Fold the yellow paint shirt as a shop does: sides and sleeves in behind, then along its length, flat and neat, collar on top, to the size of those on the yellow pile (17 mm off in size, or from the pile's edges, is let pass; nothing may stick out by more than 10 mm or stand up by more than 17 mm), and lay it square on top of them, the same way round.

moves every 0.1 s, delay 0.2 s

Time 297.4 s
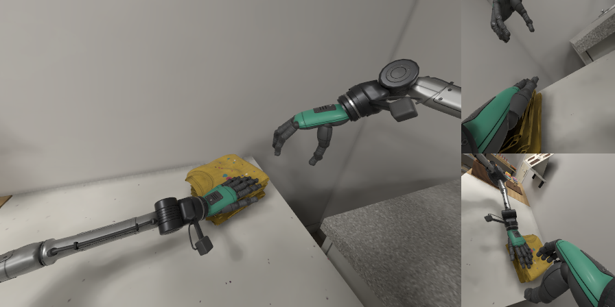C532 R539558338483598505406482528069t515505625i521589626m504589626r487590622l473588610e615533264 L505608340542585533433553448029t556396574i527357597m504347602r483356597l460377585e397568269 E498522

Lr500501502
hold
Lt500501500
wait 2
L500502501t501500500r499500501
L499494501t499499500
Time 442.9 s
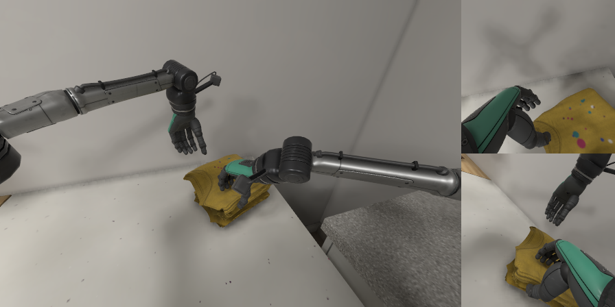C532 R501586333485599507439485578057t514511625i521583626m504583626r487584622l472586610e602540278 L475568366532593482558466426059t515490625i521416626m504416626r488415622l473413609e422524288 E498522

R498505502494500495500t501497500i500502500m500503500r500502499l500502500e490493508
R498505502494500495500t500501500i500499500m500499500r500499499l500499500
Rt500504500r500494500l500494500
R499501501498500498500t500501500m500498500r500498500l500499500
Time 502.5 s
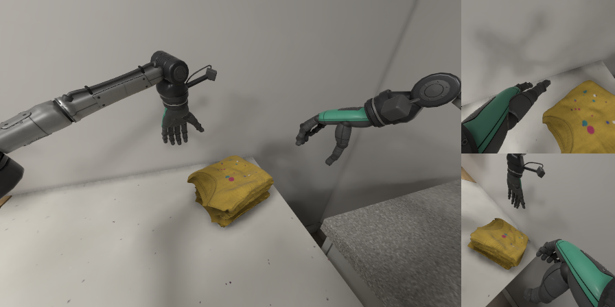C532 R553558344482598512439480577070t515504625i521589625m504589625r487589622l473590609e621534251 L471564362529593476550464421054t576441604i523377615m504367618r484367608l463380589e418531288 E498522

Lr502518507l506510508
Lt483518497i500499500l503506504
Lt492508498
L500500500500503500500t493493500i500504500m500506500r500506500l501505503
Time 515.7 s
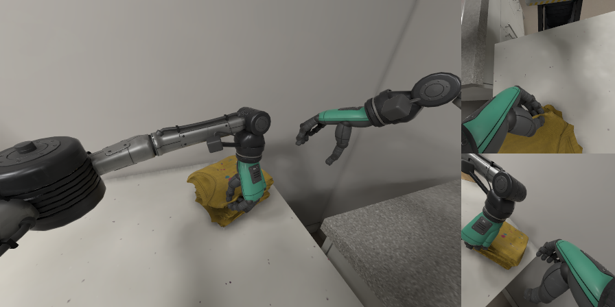C532 R553558344482598512439480577070t515504625i521589625m504589625r487589622l473590609e621534251 L500588331460589524444456571005t515462623i521442625m504441625r487441622l472440610e441539293 E498522

L500499499486500489500t500510500i500493500m500493500r500493500l500493500
L501499499487500489500t500503500i500498500m500498500r500498500l500495500
L500499499488500490500t500505500i500494500m500494500r500494500l500493500
L501500499489500492500t500502500i500497500m500497500r500497500l500496500
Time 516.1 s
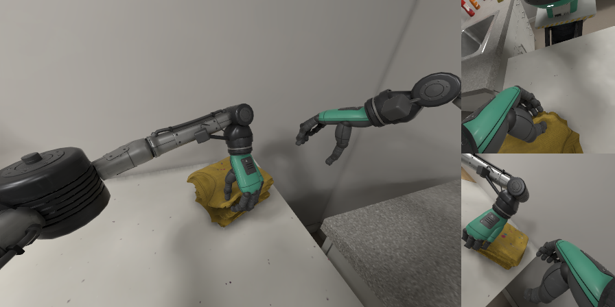C532 R553558344482598512439480577070t515504625i521589625m504589625r487589622l473590609e621534251 L501588330475597505439480577022t515472624i521435625m504435625r487435622l473433610e441544293 E498522

L501500499492500494500t500505500i500494500m500494500r500494500l500494500
L501500499494500495500i500497500m500497500r500497500l500497500
L501500499496500497500t500505500i500496500m500496500r500496500l500496500
L500500499497500498500m500498500
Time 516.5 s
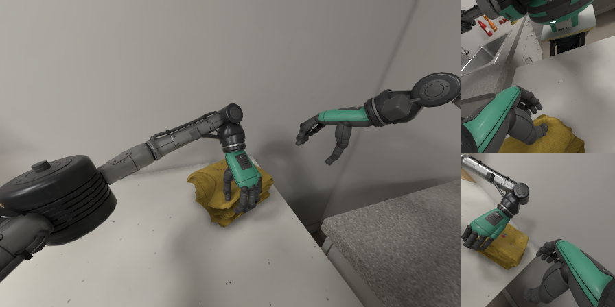C532 R553558344482598512439480577070t515504625i521589625m504589625r487589622l473590609e621534251 L502588329484598494438494579032t515477624i521430625m504429625r487429622l473427610e442546293 E498522

Lt500503500
Lt500502501
hold
hold
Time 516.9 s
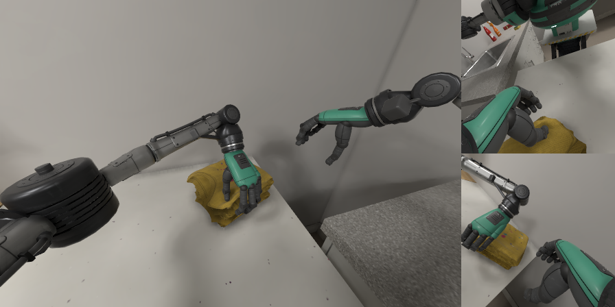C532 R553558344482598512439480577070t515504625i521589625m504589625r487589622l473590609e621534251 L502588329485599493438496579038t515480625i521428625m504428625r487427622l473425610e443547293 E498522

hold
L500497500t500501500i500499500m500499500r500499500l500499500
L500494500
L500492500501500501500
L500492500502500501500t500501500i500498500m500498500r500498499l500498500
L500492500504500503500
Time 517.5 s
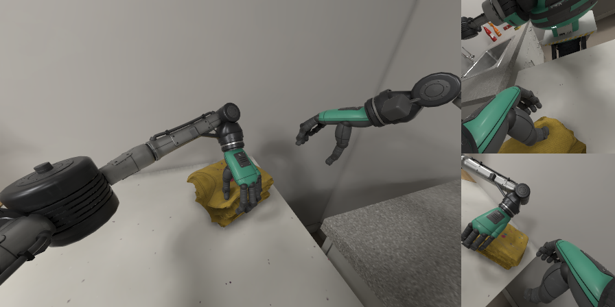C532 R553558344482598512439480577070t515504625i521589625m504589625r487589622l473590609e621534251 L502586329484598494438495579039t515481625i521427625m504427625r487426622l473424610e443546293 E498522

L499492501506499504500t500502500i500498500m500497500r500497500l500497500
L498493502506500504500t500502500i500497500m500497500l500497500
L498495503505500503500t500502500i500498500r500498500e497491501
L499497502
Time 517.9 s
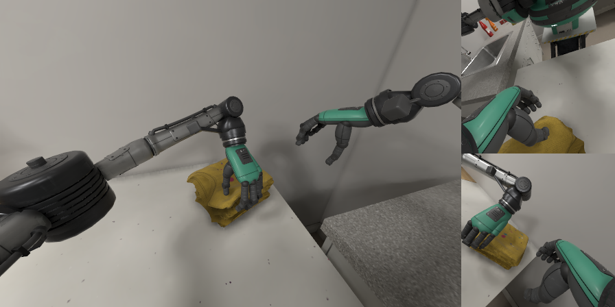C532 R553558344482598512439480577070t515504625i521589625m504589625r487589622l473590609e621534251 L501583330480598500438487578044t515482625i521424625m504424625r487423622l473421610e442543293 E498522

hold
hold
hold
hold
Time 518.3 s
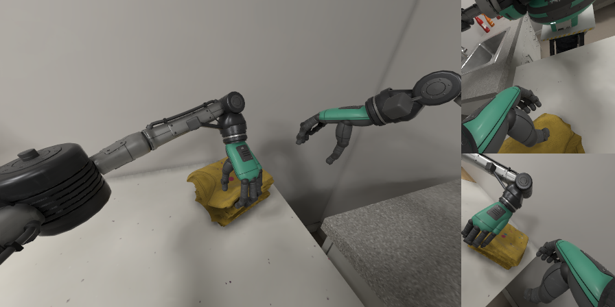C532 R553557344482598512439480577070t515504625i521589625m504589625r487589622l473590609e621534251 L501582330479598502439485578046t515483625i521423625m504422625r487422621l473420610e441541293 E498522

hold
L499496500500498500500t500505500i500495500m500495500r500495500l500495499
L499492501500497500500t500511500i500489500m500490500r500490500l500490499
L498488501500496500500t500511500i500489500m500489500r500489500l500491499
L498488501500495500500
L497488501500495500500
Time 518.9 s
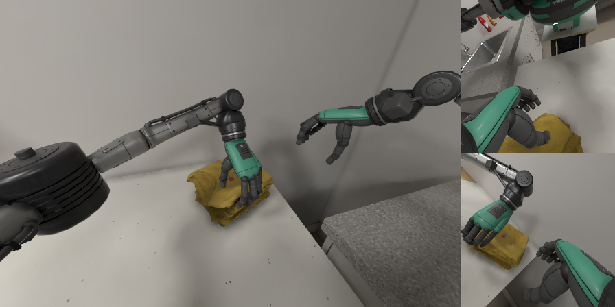C532 R553557344482598512439480577070t515504625i521589625m504589625r487589622l473590609e621534251 L501579331478598501436485575064t515492625i521413625m504413625r487413621l472411609e441540293 E498522

L497488502499494500500l500499500
L497489502499494499500
L497491502500493499500l500499500
L496493501500491499500
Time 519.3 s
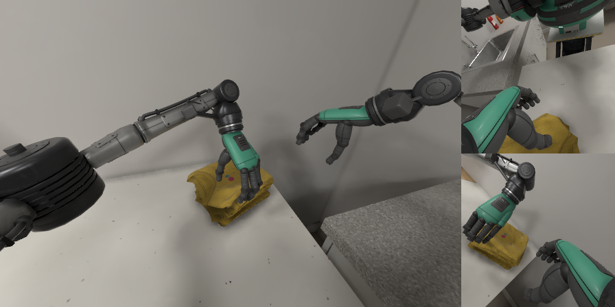C532 R553557344482598512439480577070t515504625i521589625m504589625r487589622l473590609e621534251 L500574331479598499430486570070t515495625i521411625m504410625r487410621l472409608e439539293 E498522

L496494501500488499500
L496495502501487499500
L496494502501486499500
L496494502501485499500
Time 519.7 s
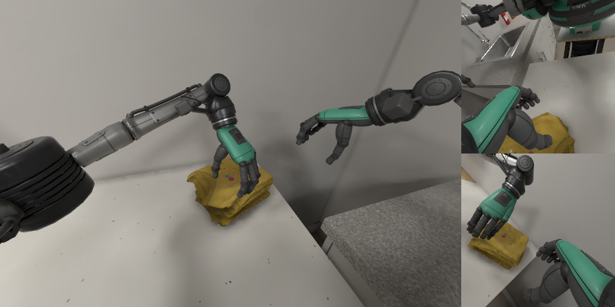C532 R553557344482598512439480577070t515504625i521589625m504589625r487589622l473590609e621534251 L498572332481598496420487558070t515496625i521411625m504410625r487410621l472408608e434539292 E498522

L496495502500485499500e484497497
L496495502500485499500
L496494503501485499500
L495495503501484498500
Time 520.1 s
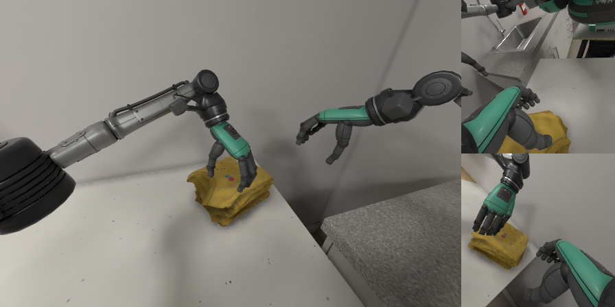C532 R553557344482598512439480577070t515504625i521589625m504589625r487589622l473590609e621534251 L497570333483598493409487540070t515496625i521411625m504410625r487410621l472408608e428538291 E498522

L495495502501483498500
L495496502500483498500
L495496502500483499500
L495496503501482499500
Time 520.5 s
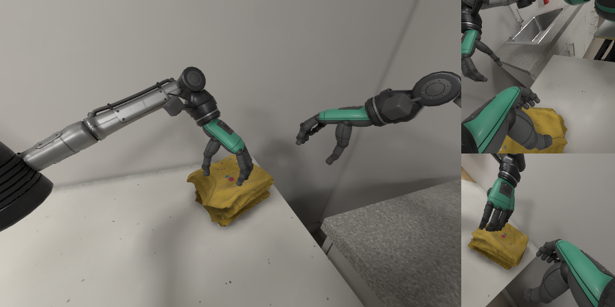C532 R553557344482598512439480577070t515504625i521589625m504589625r487589622l473590609e621534251 L495568334488599490402490515070t515496625i521411625m504410625r487410621l472408608e420539289 E498522

L495496503501482498500
L495496503501482498500e482497492
L494496503501482498500e484496493
L494496503501481499500e484496492
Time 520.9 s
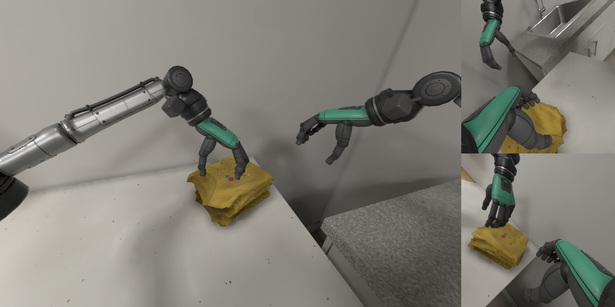C532 R553557344482598512439480577070t515504625i521589625m504589625r487589622l473590609e621534251 L493567335493599489401492492070t515496625i521411625m504410625r487410621l472408608e413539287 E498522

L495498502500481499500e485498492
L495498503501481498500e485498492
L494498503501481498500e486498492
L493498503501481498500e485497491
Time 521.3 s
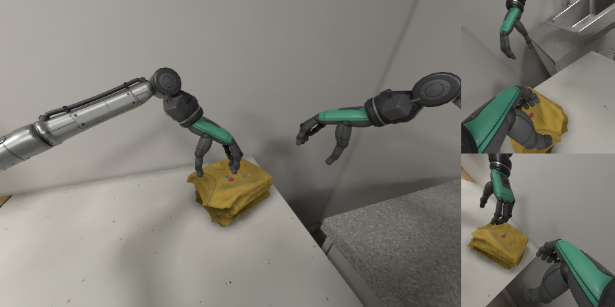C532 R553558344482598512439480577070t515504625i521589625m504589625r487589622l473590609e621534251 L491566337498599488406494466070t515496625i521411625m504410625r487410621l472408608e407538283 E498522

L494498503501481499500
L494499503500481499500
L495498504500482500500
L494499504500482500500
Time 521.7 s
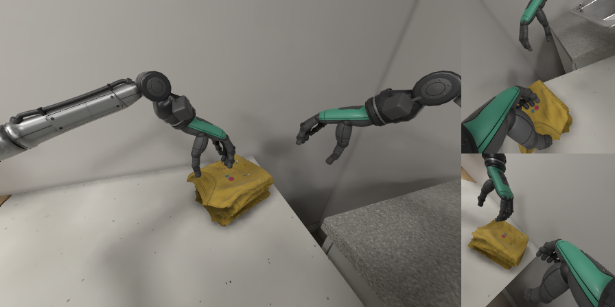C532 R553557344482598512439480577070t515504625i521589625m504589625r487589622l473590609e621534251 L489564338503599490419497442070t515496625i521411625m504410625r487410621l472408608e402536280 E498522

L494499504500482500500
L494499503500482500500
L494499504500482501500
L494499504500482501500
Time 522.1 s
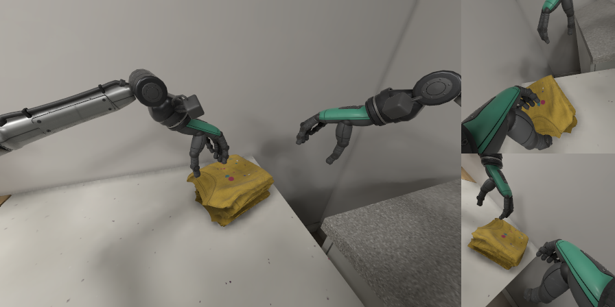C532 R553557344482598512439480577070t515504625i521589625m504589625r487589622l473590609e621534251 L487564340506599491436497423070t515496625i521411625m504410625r487410621l472408608e400534278 E498522

L494499504500482500500e499492498
L494499504500482500500e499491498
L494499504500483500500
L495500504499483501500
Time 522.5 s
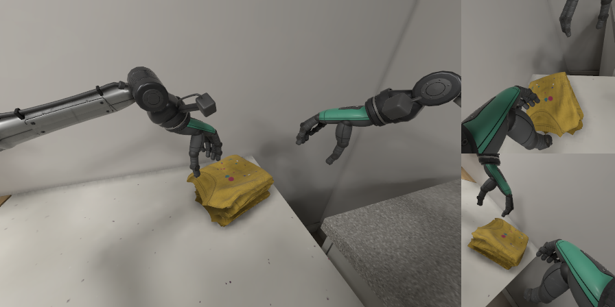C532 R553557344482598512439480577070t515504625i521589625m504589625r487589622l473590609e621534251 L484564342508599492458496409070t515496625i521411625m504410625r487410621l472408608e399532277 E498522

L495499504499484501500
L495499504500484501500
L494499504500484500500
L495499504500485500500
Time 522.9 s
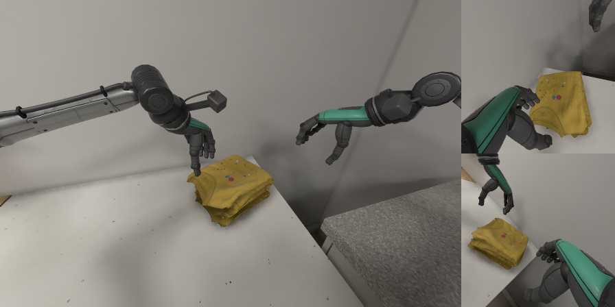C532 R553558344482598512439480577070t515504625i521589625m504589625r487589622l473590609e621534251 L482564344509599493481495402070t515496625i521411625m504410625r487410621l472408608e400530278 E498522

L495499504500485500500
L495499504500486501500
L495500504500486501500
L495500503500487500500
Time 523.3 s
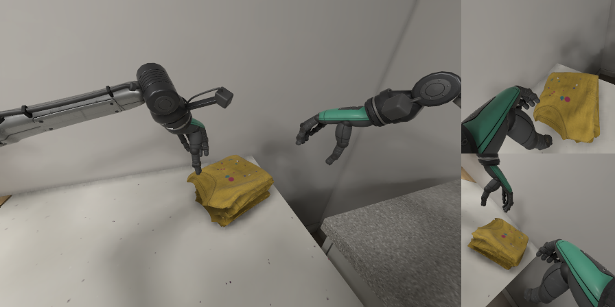C532 R553557344482598512439480577070t515504625i521589625m504589625r487589622l473590609e621534251 L480564346511599496504495400070t515496625i521411625m504410625r487410621l472408608e402529279 E498522

L495500503500487500500e503494501
L495499503500488500500
L496499503500489500500
L496500503500489501500
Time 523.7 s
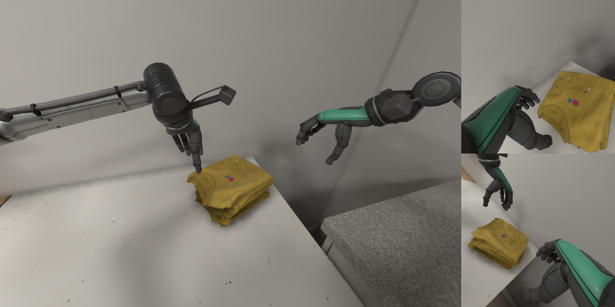C532 R553557344482598512439480577070t515504625i521589625m504589625r487589622l473590609e621534251 L478564347512599498520495402070t515496625i521411625m504410625r487410621l472408608e404527280 E498522

L497499503500489501500
L497499503500490500500
L497499503500491500500
L496500503500492500500
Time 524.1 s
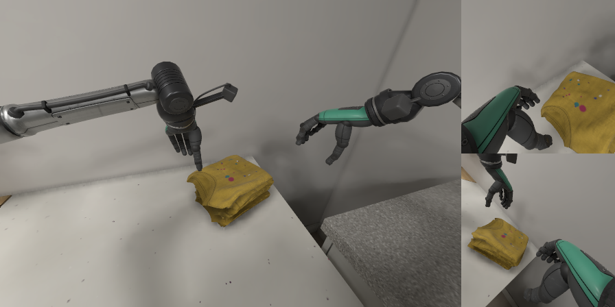C532 R553558344482598512439480577070t515504625i521589625m504589625r487589622l473590609e621534251 L476564348512599499535495406070t515496625i521411625m504410625r487410621l472408608e406527281 E498522

L497500502500493501500
L499500501500495500500
L500499500
hold
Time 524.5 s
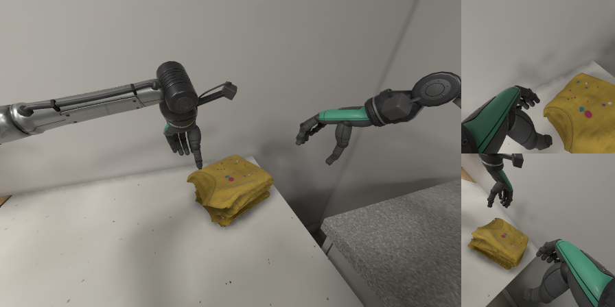C532 R553557344482598512439480577070t515504625i521589625m504589625r487589622l473590609e621534251 L475564349512599500545495411070t515496625i521411625m504410625r487410621l472408608e408526282 E498522

hold
L498500504498500499500
L497500508495499497500
L496500512493497496500
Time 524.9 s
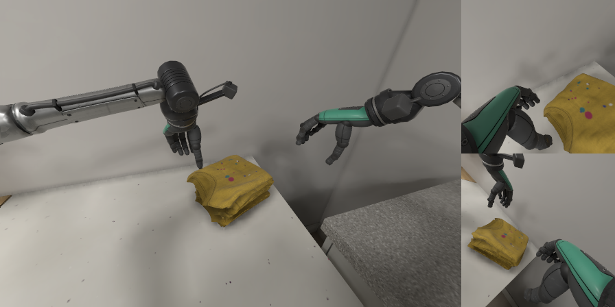C532 R553557344482598512439480577070t515504625i521589625m504589625r487589622l473590609e621534251 L475564350512599499545494411070t515496625i521411625m504410625r487410621l472408608e408527283 E498522

L495500514492497495500
L495500516491497495500
L494500517491496494500
L495499517492496494500
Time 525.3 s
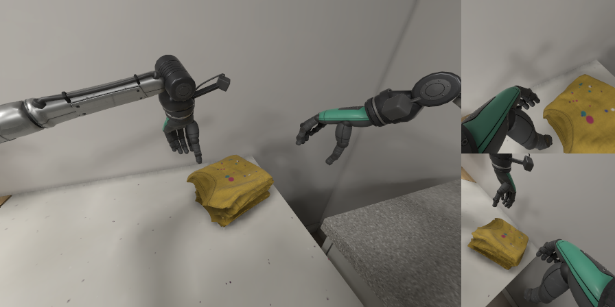C532 R553557344482598512439480577070t515504625i521589625m504589625r487589622l473590609e621534251 L473564355519598489547481414070t515496625i521411625m504410625r487410621l472408608e411528284 E498522

L494500516492496495500
L495500513493497496500
L496500510495498497500
L498500506497499498500
